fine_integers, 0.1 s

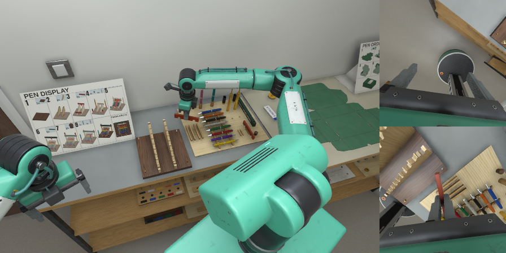R 612 -272 147, 0 0 -100, 62 -78 0, 7. L 426 282 330, 0 0 -100, 0 -100 0, 110. Camera 45 201 915, 50 -44 -75, -63 -78 4
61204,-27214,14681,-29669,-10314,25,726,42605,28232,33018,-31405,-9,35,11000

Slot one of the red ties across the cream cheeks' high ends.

64108,-22968,15630,-28582,-13138,5,0,42595,28266,33093,-31408,-5,26,11000
